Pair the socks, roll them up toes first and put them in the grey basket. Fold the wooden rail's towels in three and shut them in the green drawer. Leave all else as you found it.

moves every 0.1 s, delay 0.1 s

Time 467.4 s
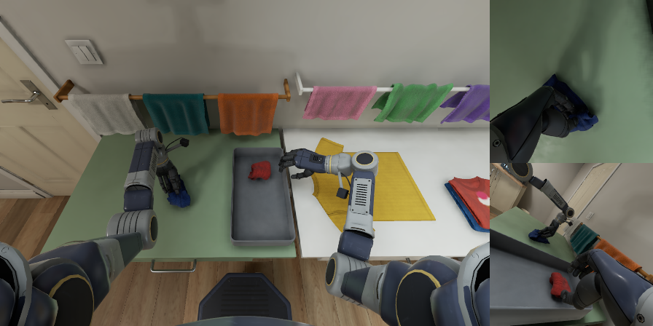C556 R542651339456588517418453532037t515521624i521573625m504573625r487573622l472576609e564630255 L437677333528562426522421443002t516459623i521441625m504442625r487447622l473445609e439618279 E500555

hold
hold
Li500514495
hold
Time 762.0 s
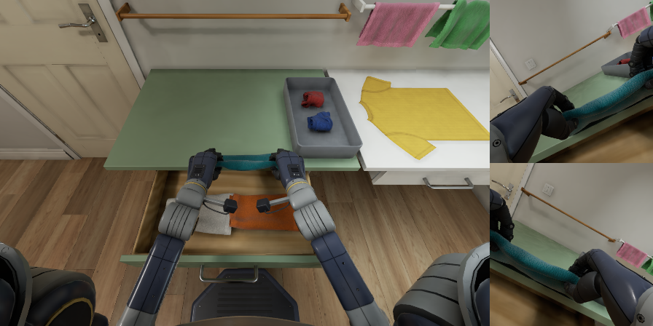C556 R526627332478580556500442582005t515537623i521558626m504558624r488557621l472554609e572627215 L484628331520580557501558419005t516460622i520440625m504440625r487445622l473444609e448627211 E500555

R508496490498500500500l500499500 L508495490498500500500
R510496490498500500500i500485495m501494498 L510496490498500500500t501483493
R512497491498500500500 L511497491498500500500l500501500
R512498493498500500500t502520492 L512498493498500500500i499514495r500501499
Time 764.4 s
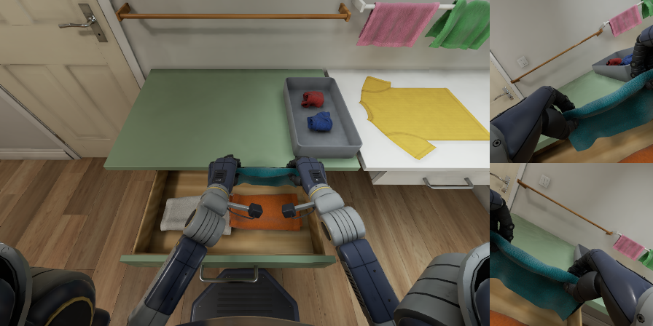C556 R539631328478582553500446584005t516536624i521557627m504556625r488557621l472551609e577623208 L497631328520582553501554416005t516461623i522441626m504440624r487446622l473444609e448629215 E500555

hold
hold
hold
hold
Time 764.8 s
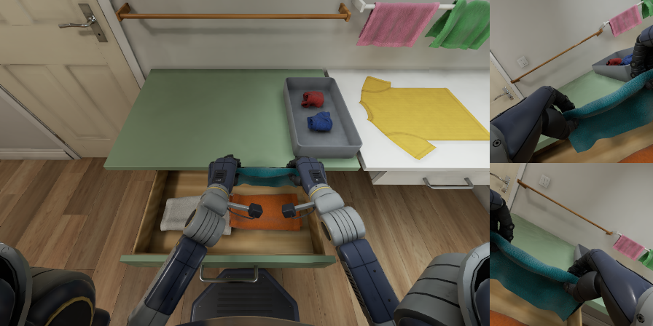C556 R539631328478582553500446584005t516536624i521557627m504556625r488557621l472551609e577623208 L497631328520582553501554416005t516461623i522441626m504440624r487446622l473444609e448629215 E500555

hold
hold
hold
hold
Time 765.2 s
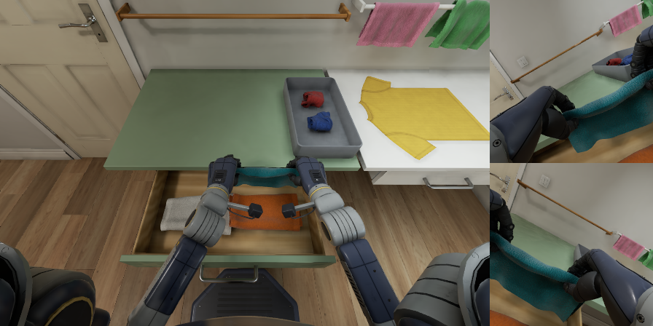C556 R539631328478582553500446584005t516536624i521557627m504556625r488557621l472551609e577623208 L497631328520582553501554416005t516461623i522441626m504440624r487446622l473444609e448629215 E500555

hold
hold
hold
hold
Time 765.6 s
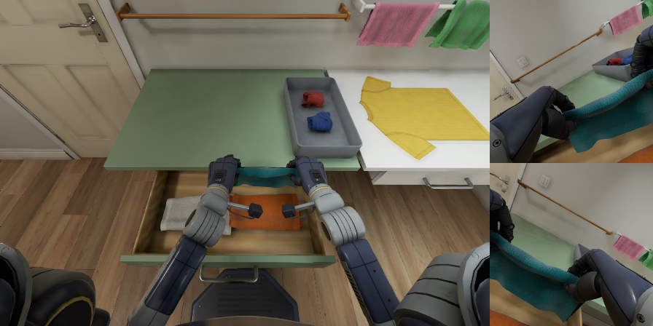C556 R539631328478582553500446584005t516536624i521557627m504556625r488557621l472551609e577623208 L497631328520582553501554416005t516461623i522441626m504440624r487446622l473444609e448629215 E500555

hold
hold
R500501500 L500501501
R500504501 L500503502
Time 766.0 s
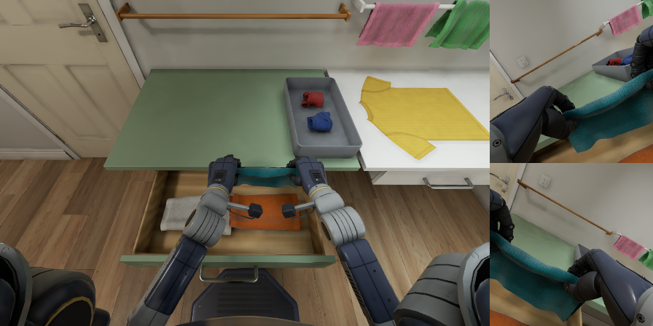C556 R539631328478582553500446584005t516536624i521557627m504556625r488557621l472551609e577623208 L497631328520582553501554416005t516461623i522441626m504440624r487446622l473444609e448629216 E500555

R500507503500500499500 L500505502
R500509503 L501506503
R500510502 L501507503
R500510501 L500508501
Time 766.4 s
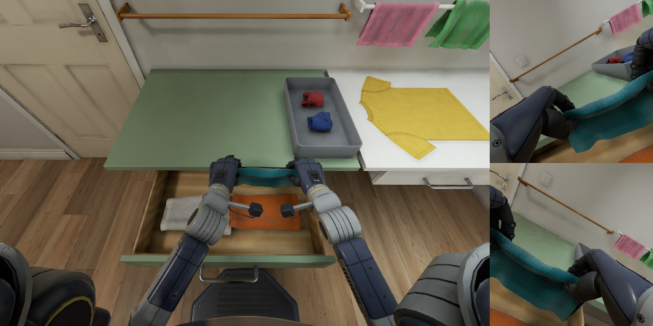C556 R539634330479582553499446584005t516536624i521557627m504556625r488557621l472551609e577623209 L497633329520583553501554416005t516461623i522441626m504440624r487446622l473444609e448629216 E500555

R500511500 L500509499
R500511498 L500511499
R500512497499500500500 L500511498
R500511497 L499511497499500499500
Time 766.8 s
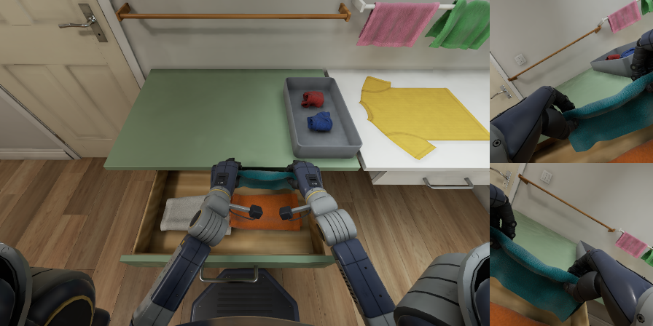C556 R540639330479582552499446584005t516536624i521557627m504556625r488557621l472551609e577623208 L498638330520582553501554416005t516461623i522441626m504440624r487446622l473444609e448629215 E500555

R500511497499500500500 L499511496
R500510496498500500500 L500510496499500500500
R500509494 L500509494498500500500
R500508492498500500500 L500508492497500500500
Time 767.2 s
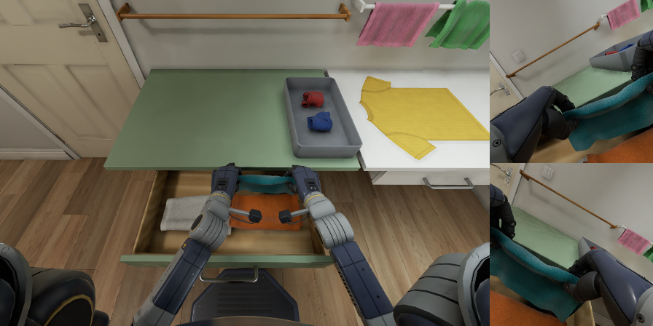C556 R540645328479584550499448586005t516536624i521557627m504556625r488557621l472551609e577622206 L498643328520584551501552414005t516461623i522441626m504440624r487446622l473444609e448628212 E500555

R500508491497500500500 L500508491497500500500
R500507490497500500500 L500508490498500500500
R499507490497500500500 L499508490497500500500
R499507490497500499500 L499507491497500500500
